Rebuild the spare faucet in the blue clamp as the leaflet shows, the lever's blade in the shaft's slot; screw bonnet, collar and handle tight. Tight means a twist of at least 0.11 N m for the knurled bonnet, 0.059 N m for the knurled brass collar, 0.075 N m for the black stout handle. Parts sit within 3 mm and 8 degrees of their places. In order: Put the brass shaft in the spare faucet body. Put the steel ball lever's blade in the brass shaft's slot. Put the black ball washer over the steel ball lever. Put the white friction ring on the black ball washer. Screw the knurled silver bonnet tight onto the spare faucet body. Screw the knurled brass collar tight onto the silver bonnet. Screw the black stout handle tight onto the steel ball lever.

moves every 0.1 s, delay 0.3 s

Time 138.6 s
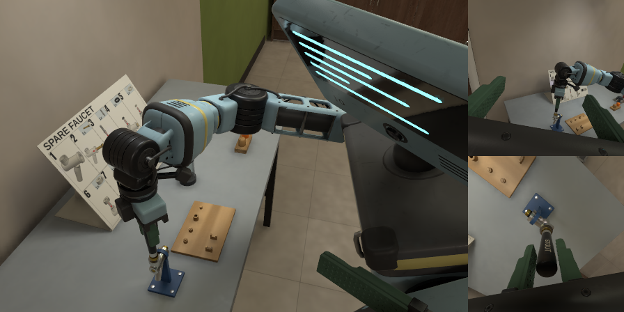C538 R457643369501600501563500422028e504601429 L507560289428508569570514570110e535627225

R500500500500500500494
hold
R500500500500501500494
hold
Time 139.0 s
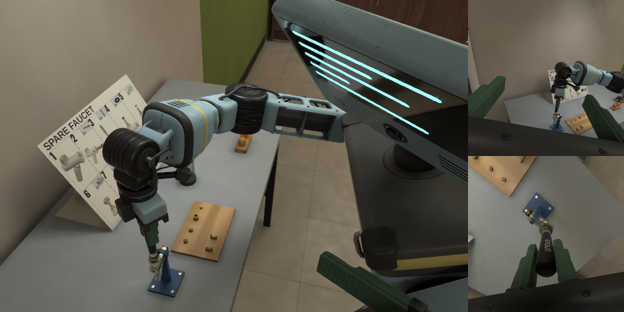C538 R457643369500600501563500423022e504601429 L507560289428508569570514570110e535627225

R500500500500512500500
R500500500500533500500
R500500500500548500500
R500500500500554500500
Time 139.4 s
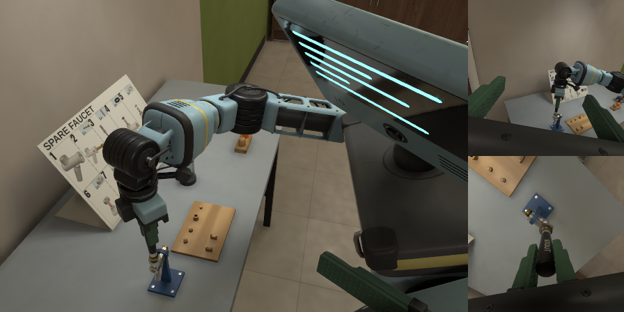C538 R457643369500600501563500422020e504601429 L507560289428508569570514570110e535627225

R500500500500555500500
R500500500500555500500e501495501
R500500500500554500500
R500500500500554500500
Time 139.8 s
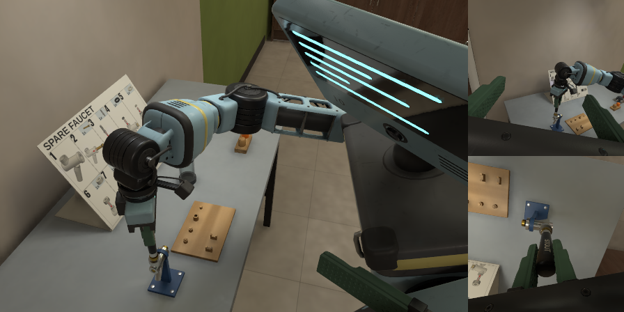C538 R457643369501600500506500400020e504600429 L507560289428508569570514570110e535627225

R500500500500555500500
R500500501501554500500
R500500501501554500500
R500500501501555500500
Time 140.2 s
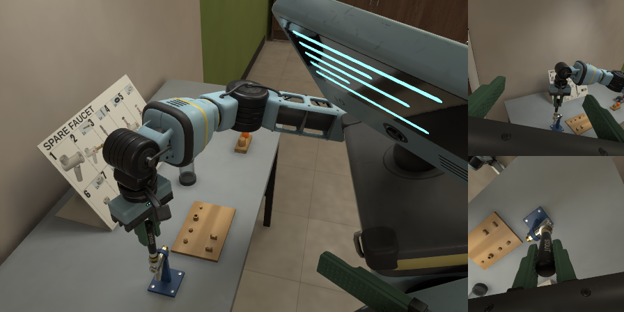C538 R457643369501600500432501427020e504599429 L507560289428508569570514570110e535627225

R500500501500555500500
R500500500500554500500
R500500500501554500500
R500500500500554500500
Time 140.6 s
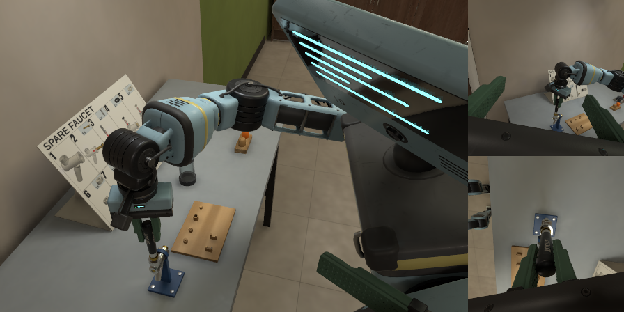C538 R457643369501600500400501499020e504598429 L507560289428508569570514570110e535627225

R500500501500554500500
R500500500501554500500
R500500500501555500500
R500500500500554500500
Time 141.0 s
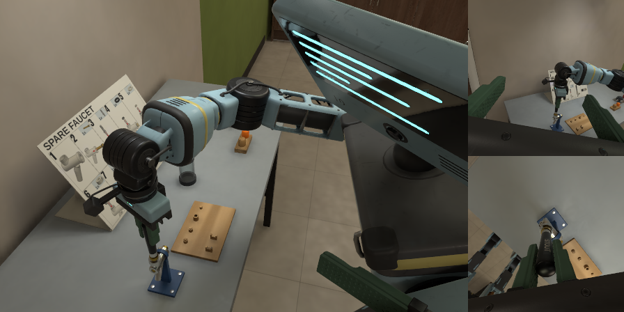C538 R457643369500600500430500571020e505598430 L507560289428508569570514570110e535627225

R500500500500555500500e501493500
R500500500500554500500
R500500500501554500500
R500500500500554500500
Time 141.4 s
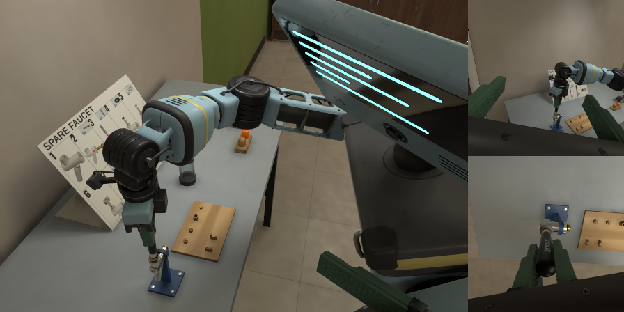C538 R457643369500600500503500600020e505597430 L507560289428508569570514570110e535627225

R500500500500555500500
R500500500501555500500
R500500500500554500500
R500500500500554500500
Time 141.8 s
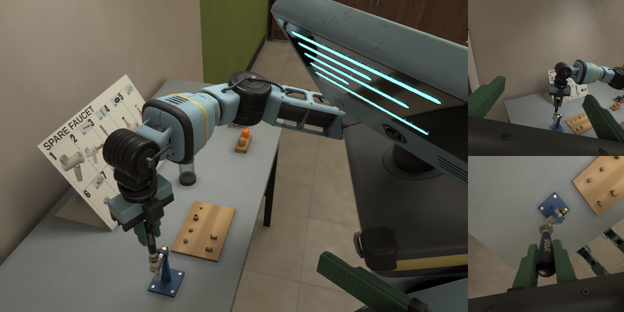C538 R457643369500600500574500567020e505594430 L507560289428508569570514570110e535627224

R500500500500542500500
R500500500500521500500
hold
hold
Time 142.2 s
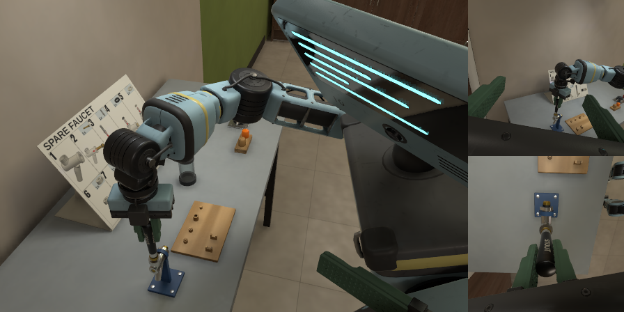C538 R457643369500600500600500492020e505593429 L507560289428508569570514570110e535627224

hold
hold
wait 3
R500501500500500500514
R500501500500500500509
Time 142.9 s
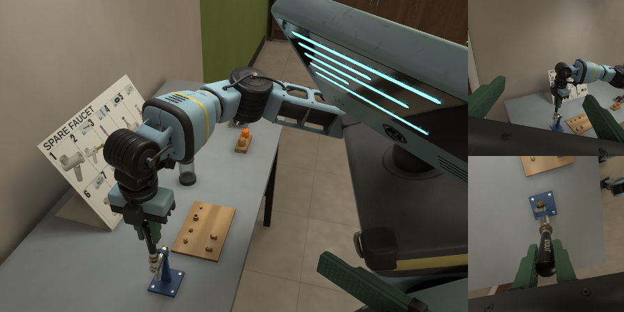C538 R457643369500600500597500474020e506592429 L507560289428508569570514570110e535627224

hold
hold
R500500500500488500500
R500500500500466500500
R500500500500451500500
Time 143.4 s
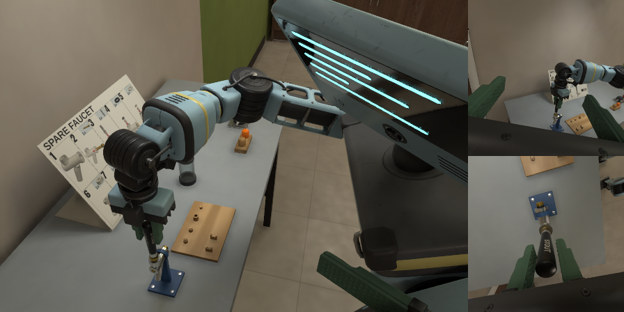C538 R457643369500600500597500474029e506592429 L507560289428508569570514570110e535627224

R500500500500447500500
R500500500500446500500
R500500500500446500500
R500500500500446500500
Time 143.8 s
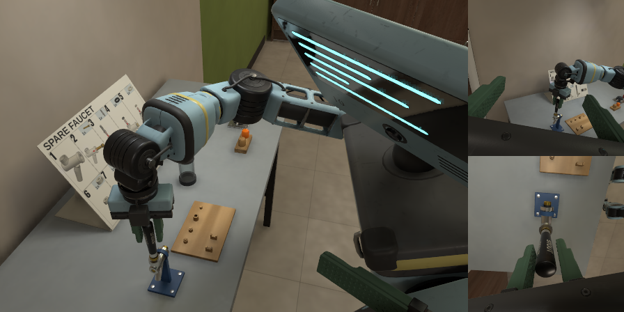C538 R457643369500600500599500516029e505593430 L507560289428508569570514570110e535627224

R500500500500446500500
R500500500500445500500
R500500500500446500500
R500500500500446500500
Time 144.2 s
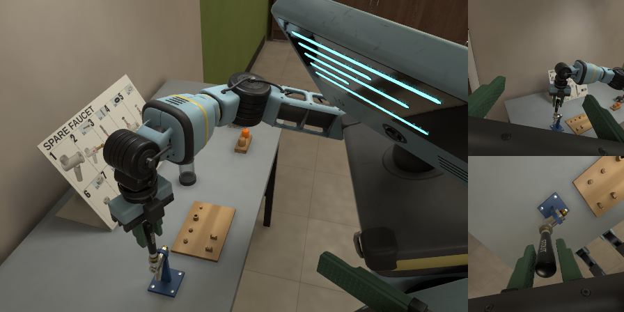C538 R457643369501600500557499582029e505595430 L507560289428508569570514570110e535627224

R500500500500445500500
R500500500500446500500
R500500500500446500500
R500500500500445500500
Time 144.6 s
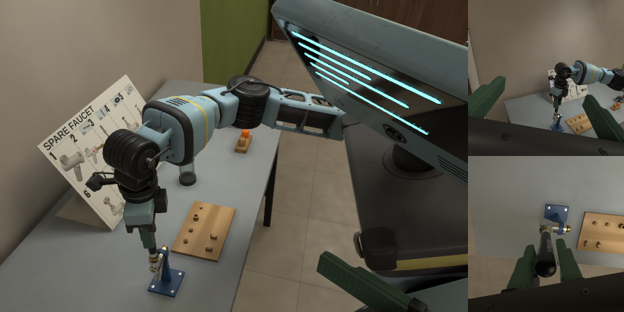C538 R457643369501600501480500598029e505597430 L507560289428508569570514570110e535627224

R500500500500446500500
R500500500500446500500
R500500500500446500500
R500500500500446500500
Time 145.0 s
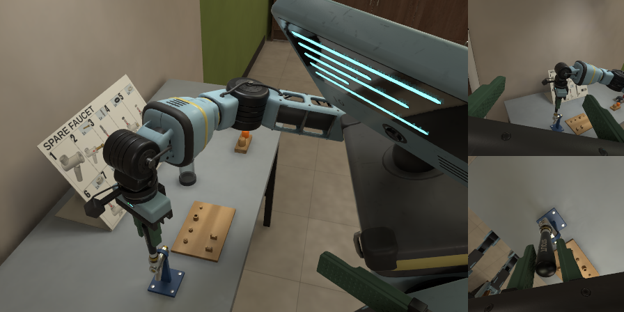C538 R457643369500600501415500553029e504598430 L507560289428508569570514570110e535627224

R500500500500446499500
R500500500500445499500
R500501500500445500500
R500501500500446500500
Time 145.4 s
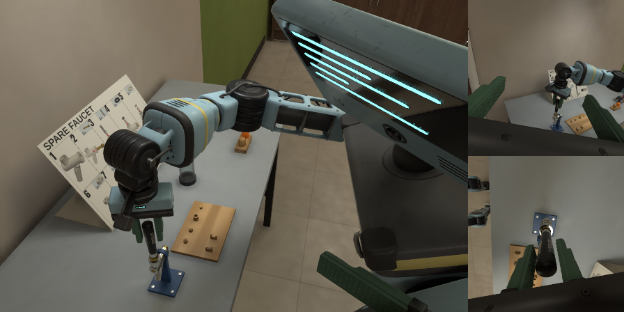C538 R457643369500600501403500476029e504599430 L507560289428508569570514570110e535627224

R500500500500446500500
R500499500500446500500
R500500500500445500500
R500500500500446499500
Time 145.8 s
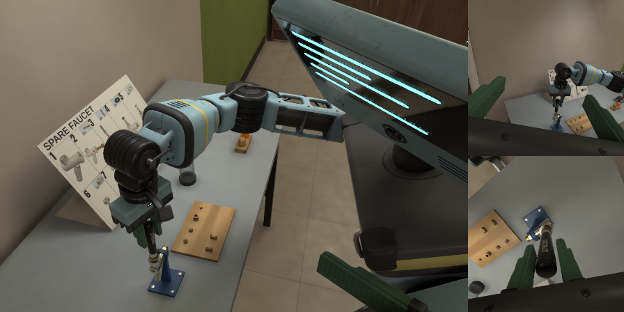C538 R457644369500600501451501413029e504600430 L507560289428508569570514570110e535627224

R500500500500446499500
R500500500500458500500
R500500500500479500500
hold
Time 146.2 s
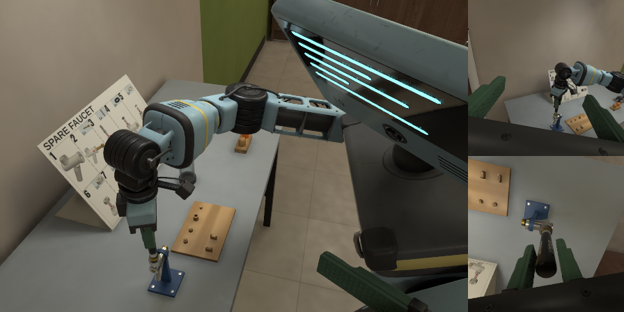C538 R457643369500600501529500404029e504601429 L507560289428508569570514570110e535627224

hold
R500500500500500500494
hold
R500500500500500500494
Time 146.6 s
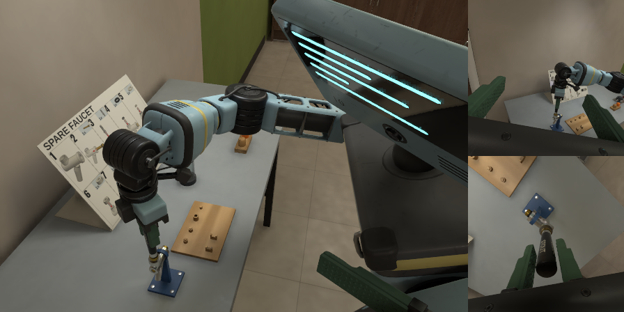C538 R457643369501600501563500423029e504601429 L507560289428508569570514570110e535627224

hold
R500500500500501500494
hold
R500500500500512500500
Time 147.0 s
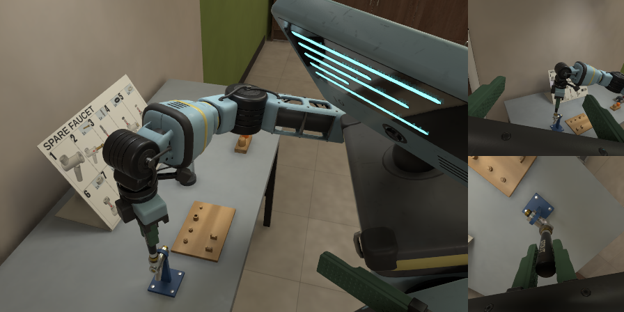C538 R457643369501600501563500423020e504601429 L508560289428508569570514570110e535627224

R500500500500533500500
R500500500500549501500
R500500500500554501500
R499500500500554500500
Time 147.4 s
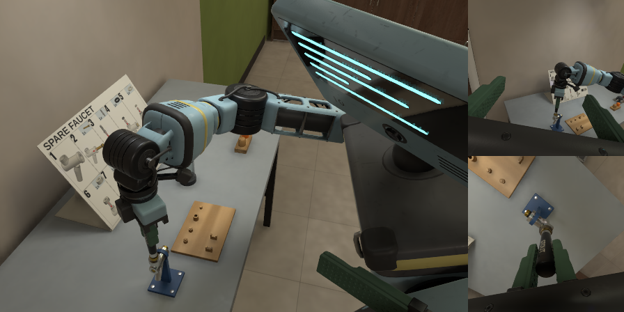C538 R457643369501600501557500418020e504601429 L507560289428508569570514570110e535627224

R500500500500554500500e500495499
R500500500500554500500
R500500500500554500500
R500500500500554500500
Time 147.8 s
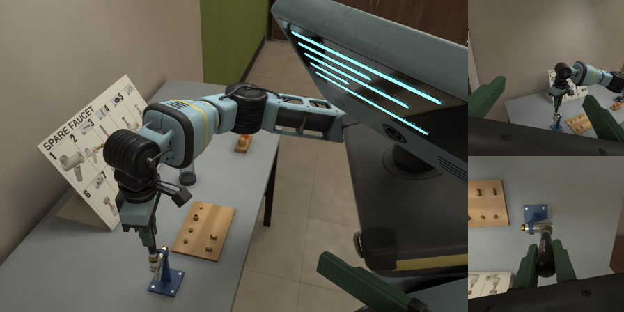C538 R457643369501600500486500401020e504601429 L507560289428508569570514570110e535627224

R500500501500555500500
R500500501500555500500
R500500500501554500500
R500500500501554500500
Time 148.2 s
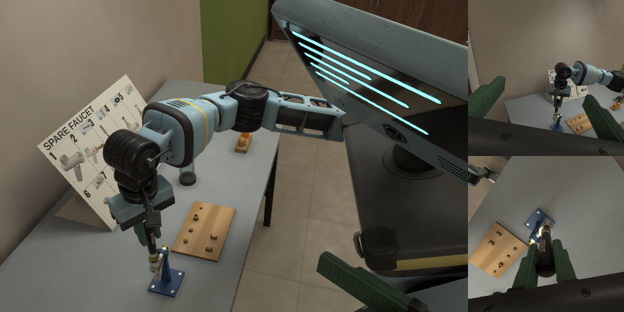C538 R457643369500600500419500442020e504599430 L507560289428508569570514570110e535627224

R500500501500554500500
R500500501500554500500
R500500500501555500500
R500500500500554500500
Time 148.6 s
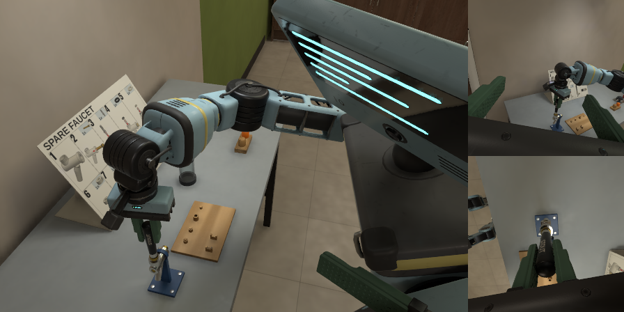C538 R457643369500600500402500519020e504598429 L507560289428508569570514570110e535627224

R500500500500554500500
R500500500500555500500
R500500500500555500500
R500500500500554500500e501493500
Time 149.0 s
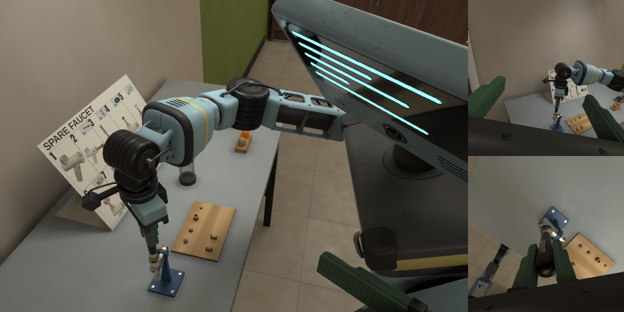C538 R457644369500600500445500584020e504598430 L507560289428508569570514570110e535627225

R500500500500554500500
R500500500501554500500
R500500500500555500500
R500500500500554500500
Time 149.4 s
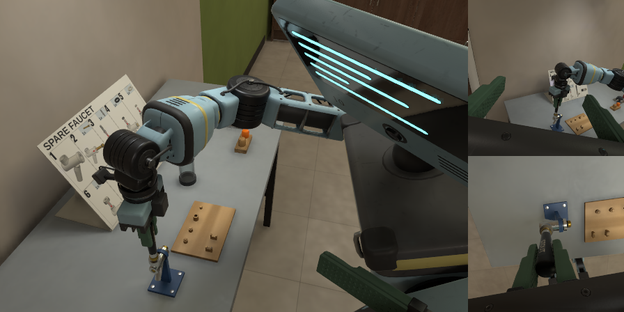C538 R457644369500600500524500597020e505596430 L507560289428508569570514570110e535627224

R500500500500554500500
R500500500500554500500
R500500500500554500500
R500500500500542500500
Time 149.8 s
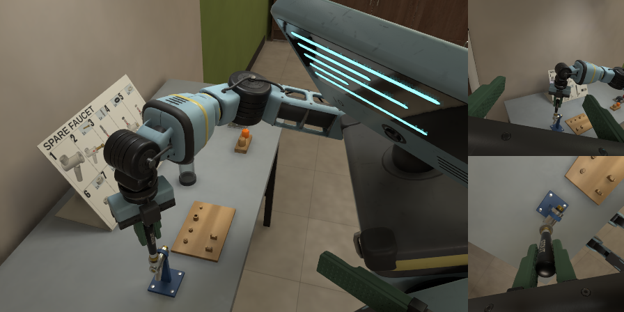C538 R457644369500600500586500551020e505594430 L507560289428508569570514570110e535627224

R500500500500521500500
hold
hold
R500500500500500500515
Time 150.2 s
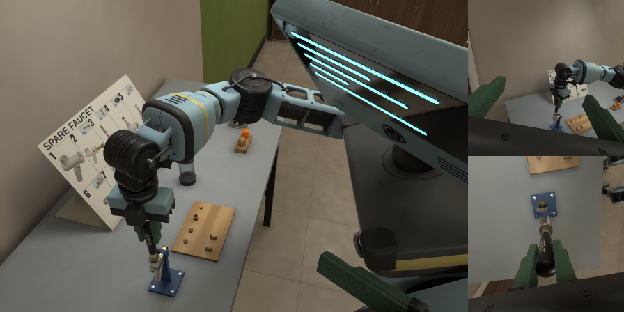C538 R457644369500600500598500479020e505593430 L507560289428508569570514570110e535627224

R500500500500500500509
hold
hold
R500500500500497500500
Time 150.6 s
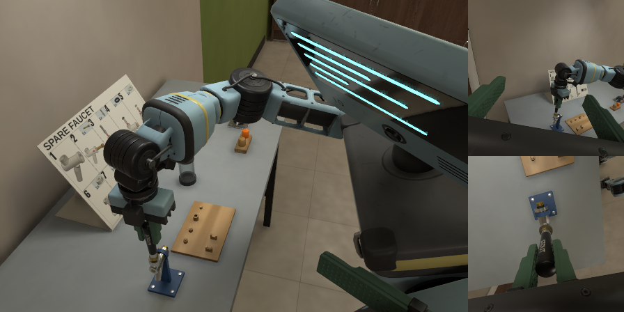C538 R457644369500600500597500474021e505593430 L507560289428508569570514570110e535627224

R500500500500479500500
R500500500500458500500
R500500500500449500500
R500500500500448500500
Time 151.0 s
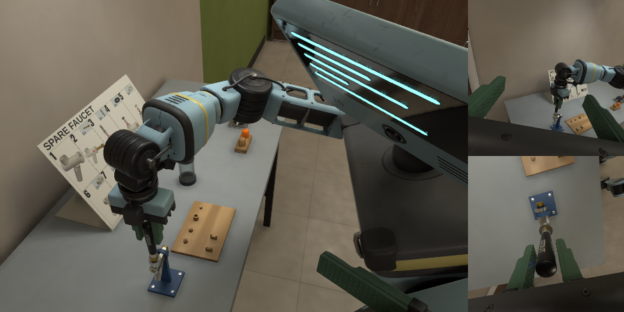C538 R457644369500600500597500476029e505593430 L507560289428508569570514570110e535627224

R500500500500447500500
R500500500500447500500
R500500500500447500500
R500500500500447500500
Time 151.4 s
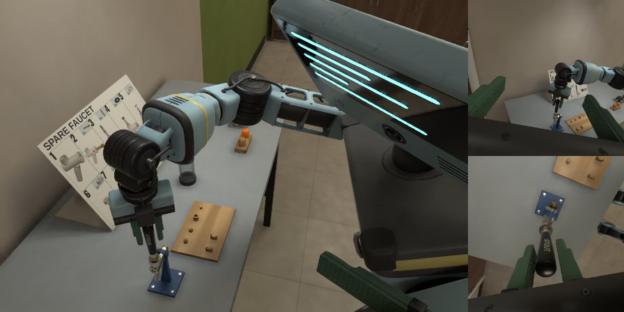C538 R457644369500600500590500543029e505594430 L507560289428508569570514570110e535627224

R500501500500448500500
R500500500500448500500
R500500500500447500500
R500500500500447500500
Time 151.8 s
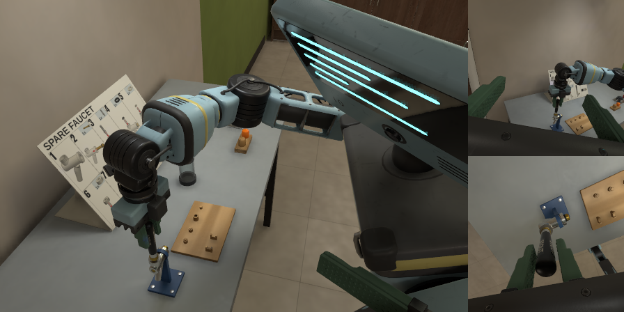C538 R457644369501600500533499594029e505596430 L507560289428508569570514570110e535627224

R500501500500447500500
R500500500500447500500
R500500500500447500500
R500500500500451500500
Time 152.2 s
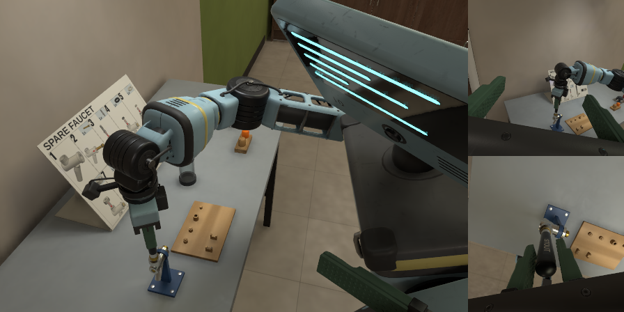C538 R457644369501600501457500590029e504598430 L507560289428508569570514570110e535627224

R500500500500469500500
hold
hold
R500500500500500500494
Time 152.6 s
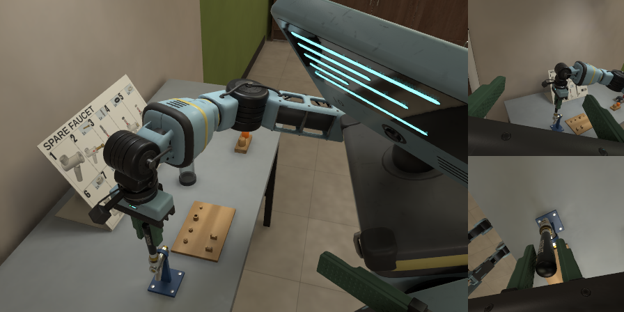C538 R457644369500600501406500535029e504599430 L507560289428508569570514570110e535627224

hold
R500500500500500500494
R500500500500500500494
R500500500
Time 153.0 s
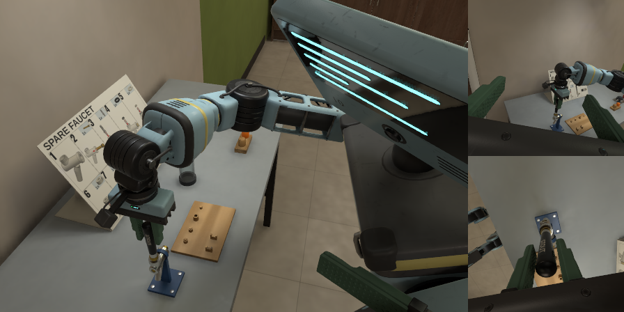C538 R457644369500600501403500526027e504599430 L507560289428508569570514570110e535627224

R500500500500500500494
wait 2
R500500500500504500500
R500500500500522500500
R500500500500541500500
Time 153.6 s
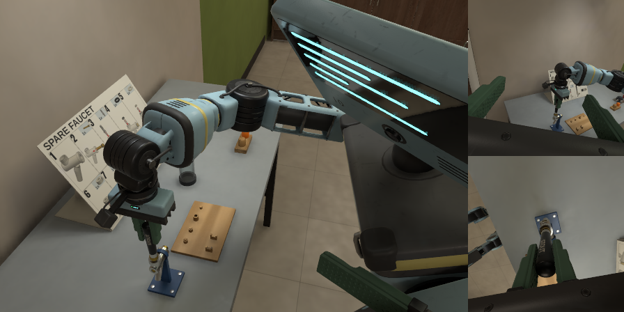C538 R457644369500600501403500526020e504599430 L507560289428508569570514570110e535627224

R500500500500550500500
R500500500500552500500e501494500
R500500500500553500500
R500500500500553500500
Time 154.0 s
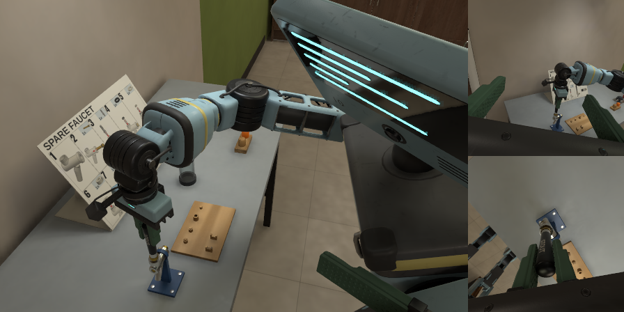C538 R457644369500600501422500562020e504599429 L507560289428508569570514570110e535627224

R500500500500552500500
R500500500500552500500
R500500500500552500500
R500500500500553500500
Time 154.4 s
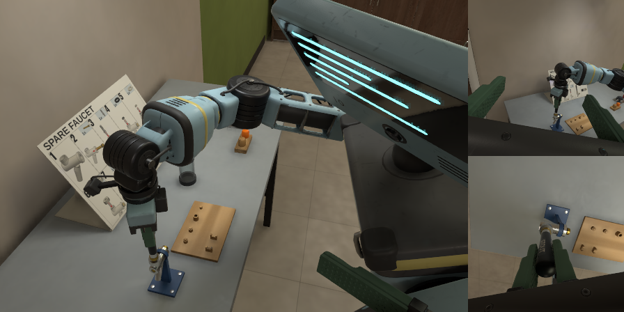C538 R457644369501600500489500599020e505597430 L507560289428508569570514570110e535627224

R500500500501553500500
R500500500501552500500
R500500500500552500500
R500500500500550500500
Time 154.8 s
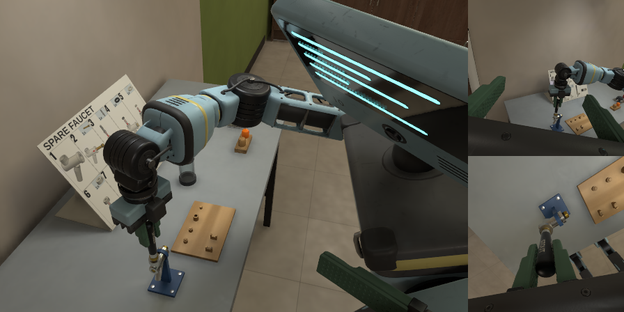C538 R457644369501600500562500579020e505596430 L507560289428508569570514570110e535627224

R500500500501532500500
hold
R500500500500503500500
hold
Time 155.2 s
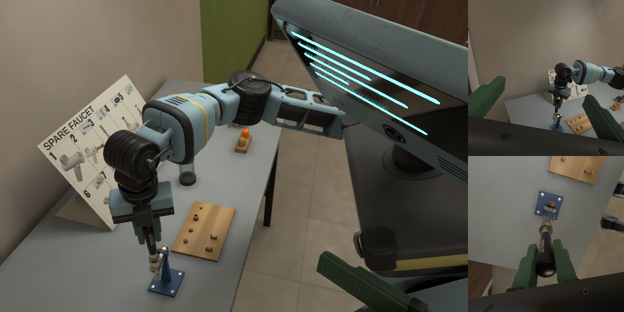C538 R457644369500600500598500519021e505594430 L507560289428508569570514570110e535627224

hold
R500500500500501500515
hold
hold
hold
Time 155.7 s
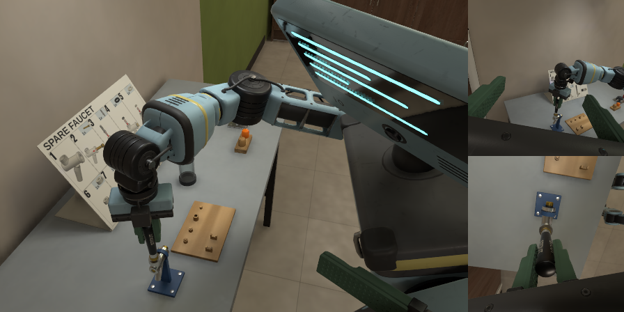C538 R457644369500600501599500514020e505594429 L507560289428508569570514570110e535627224

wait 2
R500496500500500500534
R500491500
R500482500
R500476500
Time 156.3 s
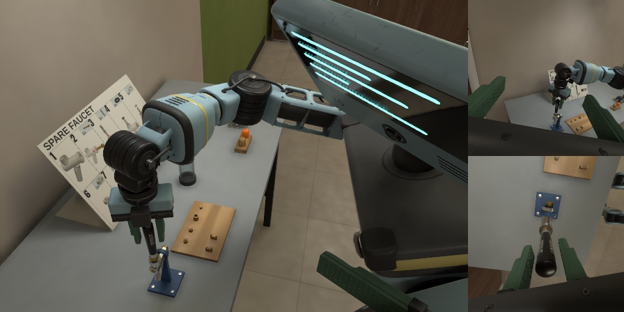C538 R457644369500600501599500514035e505594429 L507560289428508569570514570110e535627224

R501472502500500501500
R502472506499500502500
R505478514498500504500
R507487523497500507500
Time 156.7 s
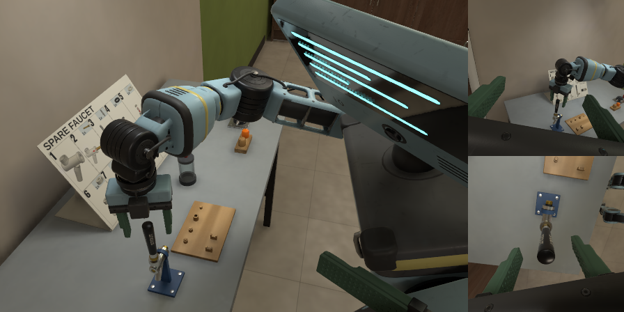C538 R457637369500600501599500514069e506591428 L507560289428508569570514570110e535627224

R510496531495500511500
R512501537494500513500
R513504541494500514500
R513504540495500513500
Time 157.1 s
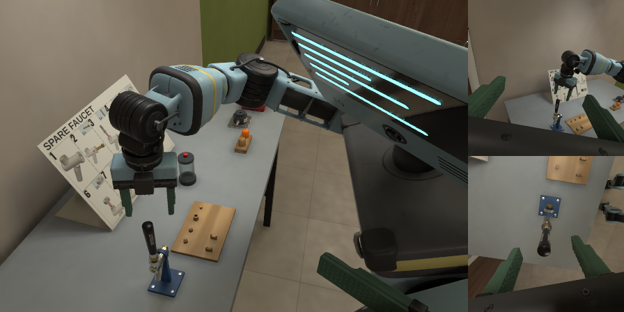C538 R459628375494600498599506514069e508586437 L507560289428508569570514570110e535627224

R513504537495500512500
R511504532495500511500e528506543
R508503523497500508500e522504530
R505502514498500505500
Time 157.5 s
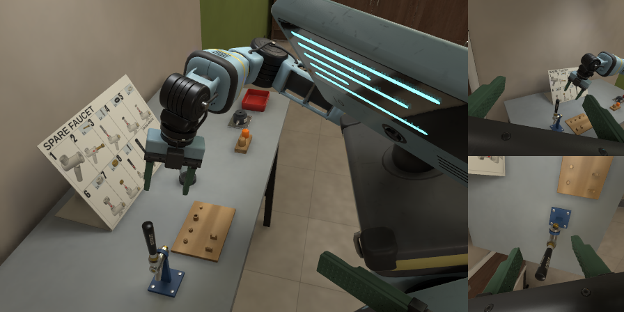C538 R464629392473596490595528512069e518588464 L508560289428508569570514570110e535627224

R502502506
hold
hold
hold
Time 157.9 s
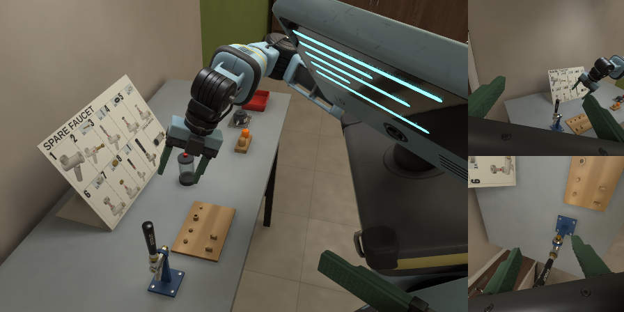C538 R468630402461591484591541510069e527590478 L508560289428508569570514570110e535627225

hold
hold
hold
hold
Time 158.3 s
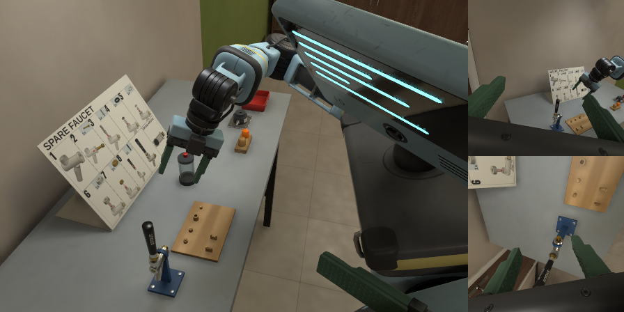C538 R468630403461591484591541510069e527590478 L507560289428508569570514570110e535627225

hold
hold
hold
hold
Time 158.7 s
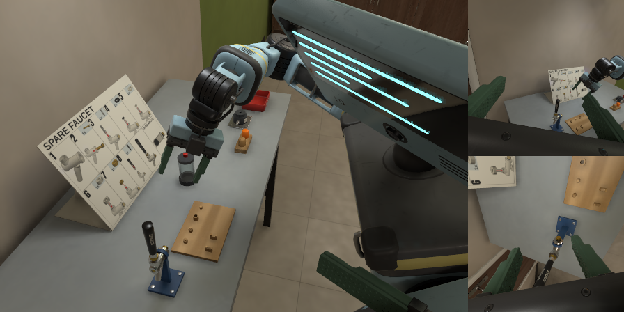C538 R468630403461591484591541510069e527590478 L507560289428508569570514570110e535627225

done
